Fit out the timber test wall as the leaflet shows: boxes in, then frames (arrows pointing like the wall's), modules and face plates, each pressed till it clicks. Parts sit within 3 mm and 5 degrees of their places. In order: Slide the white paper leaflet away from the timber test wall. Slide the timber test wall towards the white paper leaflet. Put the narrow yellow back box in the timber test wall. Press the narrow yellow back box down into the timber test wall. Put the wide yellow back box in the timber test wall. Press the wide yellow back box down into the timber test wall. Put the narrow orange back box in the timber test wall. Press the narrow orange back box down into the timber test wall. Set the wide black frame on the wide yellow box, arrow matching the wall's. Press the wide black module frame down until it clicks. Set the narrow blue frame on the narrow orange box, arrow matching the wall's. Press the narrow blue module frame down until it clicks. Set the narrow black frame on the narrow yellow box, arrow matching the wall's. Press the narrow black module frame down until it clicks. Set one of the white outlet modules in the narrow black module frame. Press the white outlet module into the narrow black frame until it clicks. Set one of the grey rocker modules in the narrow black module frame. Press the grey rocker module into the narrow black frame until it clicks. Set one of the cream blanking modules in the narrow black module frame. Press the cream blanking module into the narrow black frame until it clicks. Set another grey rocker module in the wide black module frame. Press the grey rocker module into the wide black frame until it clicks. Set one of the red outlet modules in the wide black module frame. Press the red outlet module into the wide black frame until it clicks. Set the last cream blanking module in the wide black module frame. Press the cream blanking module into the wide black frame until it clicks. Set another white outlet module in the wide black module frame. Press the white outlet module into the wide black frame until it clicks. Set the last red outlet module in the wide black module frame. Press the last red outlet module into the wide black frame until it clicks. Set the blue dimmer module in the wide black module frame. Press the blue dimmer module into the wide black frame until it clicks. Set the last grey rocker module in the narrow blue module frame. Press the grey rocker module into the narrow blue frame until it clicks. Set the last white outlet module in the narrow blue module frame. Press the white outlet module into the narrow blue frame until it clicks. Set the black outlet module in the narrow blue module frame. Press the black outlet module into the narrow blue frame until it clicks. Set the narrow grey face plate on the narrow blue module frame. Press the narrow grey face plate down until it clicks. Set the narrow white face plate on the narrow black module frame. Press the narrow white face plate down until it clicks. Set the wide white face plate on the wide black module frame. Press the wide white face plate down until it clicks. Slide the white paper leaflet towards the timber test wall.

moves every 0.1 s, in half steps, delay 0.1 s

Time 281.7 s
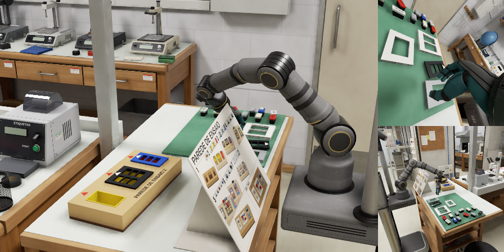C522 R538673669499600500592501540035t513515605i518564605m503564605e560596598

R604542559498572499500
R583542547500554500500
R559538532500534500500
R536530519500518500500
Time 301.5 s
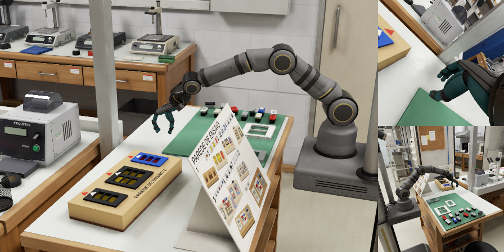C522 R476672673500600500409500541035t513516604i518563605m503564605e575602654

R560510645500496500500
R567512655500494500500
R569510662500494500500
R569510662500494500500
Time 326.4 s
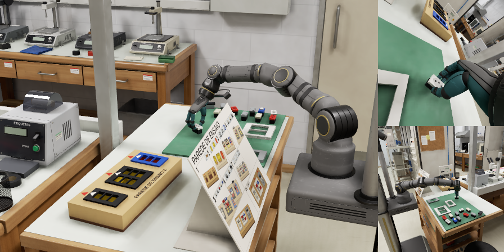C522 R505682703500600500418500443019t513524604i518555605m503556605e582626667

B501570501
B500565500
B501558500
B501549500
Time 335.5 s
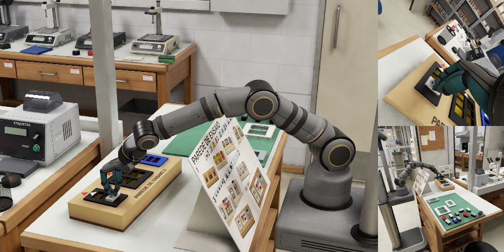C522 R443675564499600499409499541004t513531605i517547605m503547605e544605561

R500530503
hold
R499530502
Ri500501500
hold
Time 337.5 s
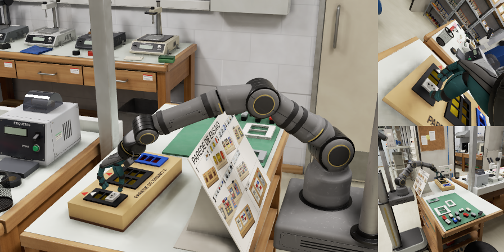C522 R444670564500600500409500541036t512515604i517564605m503564606e545603561

B500486500
B500470500
B500454501
B500443501
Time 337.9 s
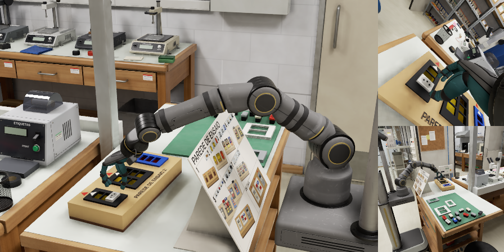C522 R447670574500600500409500541036t512515604i517564605m503564606e548603571

R500498503 B501438501
B501438501
B500444501
B500453501
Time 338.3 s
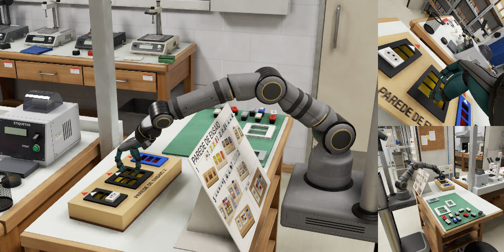C522 R454670596500600500409500541036t512515604i517564605m503564606e556604593

B500468500
B500484500
hold
hold
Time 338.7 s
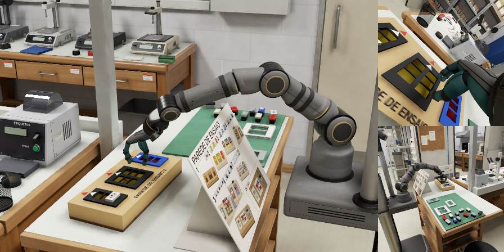C522 R457670604500600500409500541036t512515604i517564605m503564606e558604601

hold
hold
R512500520
R527502540
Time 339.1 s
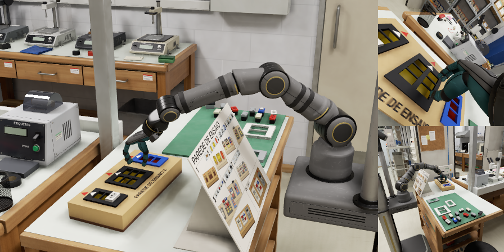C522 R457670604500600500409500540036t512515604i517564605m503564606e559603601

R550502575
R567502601500498500500
R583504622
R590506633
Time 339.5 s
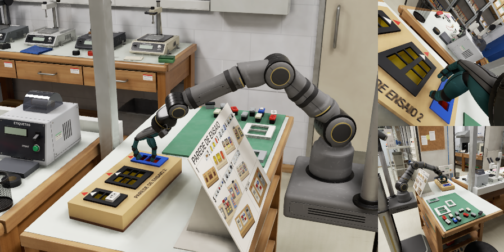C522 R465671615499600500408499540036t512515604i517564605m503564606e563598604

R593506638500498500500
R594506641
R594506641498498499500
R594506641500498497500
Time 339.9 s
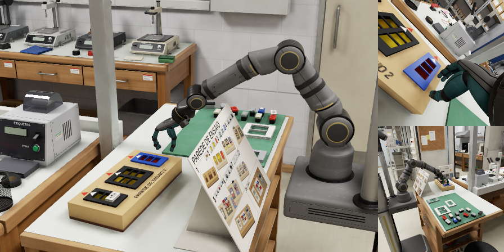C522 R480672637499600500408499539036t512515604i517564605m503564606e573590614

R595506640
R593506638501496498500
R595508640
R594508641500496500500
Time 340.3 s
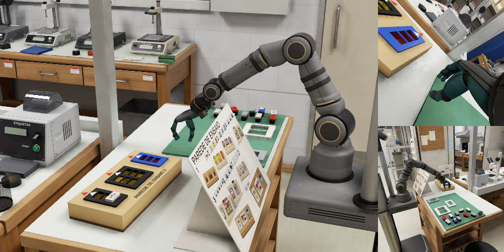C522 R497673662500600500407500537036t512515604i517564605m503564606e584586628

R594506641
R594506641500498500500
R595506643500498500500
R595508643500496500500
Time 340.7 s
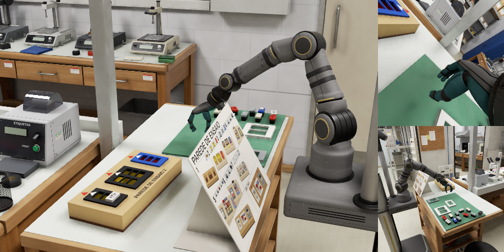C522 R512674684500600500407500536036t512515604i517564605m503564606e594588640

R595506643
R594506641
R595506640500498500500
R593508638
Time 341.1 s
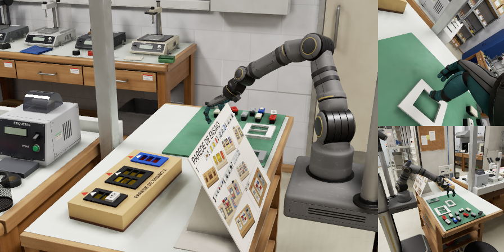C522 R528675706499600500406500534036t512515604i517564605m503564606e603594651

R595508640501498498500
R593508638501498498500
R593508638
R590508633500498500500
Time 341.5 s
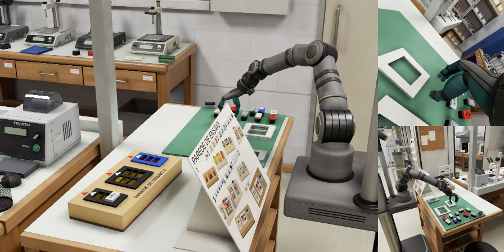C522 R541676726500600500406500533036t512515604i517564605m503564606e608601658

R579508619
R567506598
R547506572
R533508548
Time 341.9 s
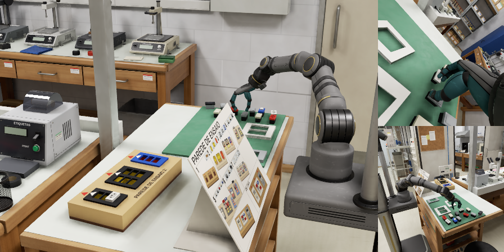C522 R555678746500600499405500532036t512515604i517564605m503564606e609617669

R518508528
R510508516
R504504508
hold
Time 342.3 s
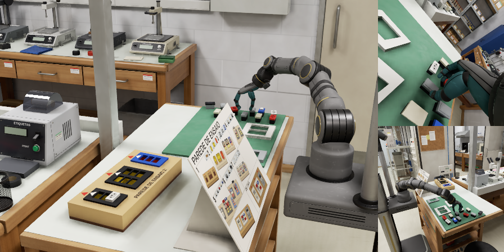C522 R558679750500600499405500532036t512515604i517564605m503564606e608621670

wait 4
R498498499
hold
hold
R497506497
R497514497501498498500
R497524497
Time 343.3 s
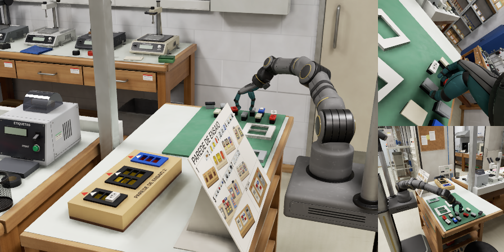C522 R558680750500600500405500532036t512515604i517564605m503564606e608622671

R498530496
R498530496
R498524499t500502500i500497500m500497500
R500514500t500507500i500491500m500491500
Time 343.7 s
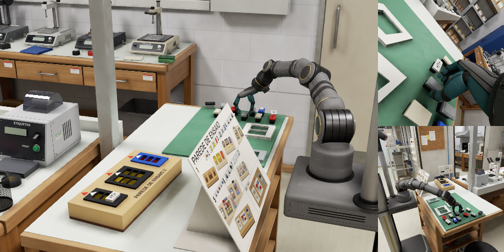C522 R558684749500600500405500531036t512515604i517564605m503564606e608623671

R500508500t500501500i500498500m500499500
Rt501506499i500496499m500498499
Rt500503500i501495500m500495500
Rm500495500
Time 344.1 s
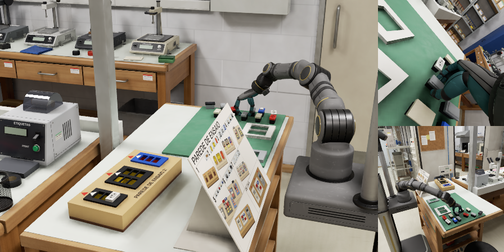C522 R558686749500600500405500531026t513520604i517558605m503560605e608624671

Rt500503500i500496500m500495500
Rt500501500i500499500m500499500
Rt500505499i499497499m500499499
Rt501509498i500494498m500498499
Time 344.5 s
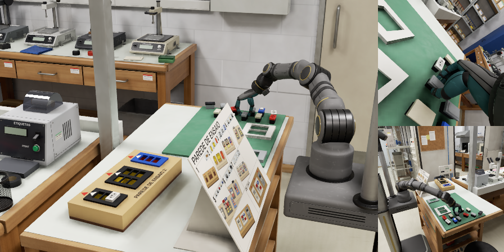C522 R558686749500600500405500532021t513521604i518555606m503555606e608624671

R500498500t501511498i500493498m500497499
R497490500t501511497i500493498m500496499
R498478499i499493498
R498460499
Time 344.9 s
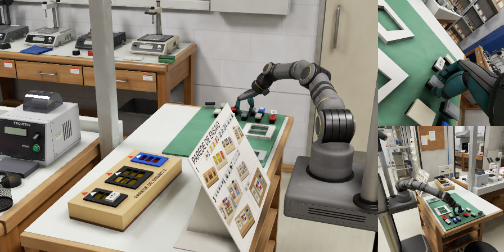C522 R558686749500600500405500532019t513523604i518554605m503555605e608624671

R498444499
R500440500
R499446502
R498466499
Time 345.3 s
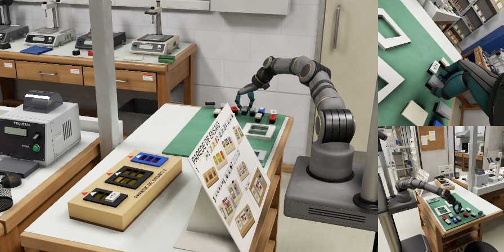C522 R558678749500600500405500532019t513523604i517554605m503555605e608621670

R498482499
hold
hold
hold
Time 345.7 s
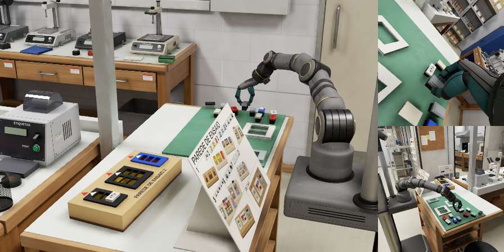C522 R558674749500600500405500532019t513523604i517554605m503555605e607620670

hold
B500507500
B500519500
B499534500
B499546500
B498557500
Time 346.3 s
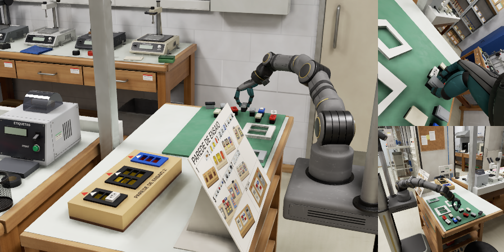C522 R555674741500600500405500531019t513523604i517554605m503555605e604619659

B499564500
B499568500
B499568499
B498565499
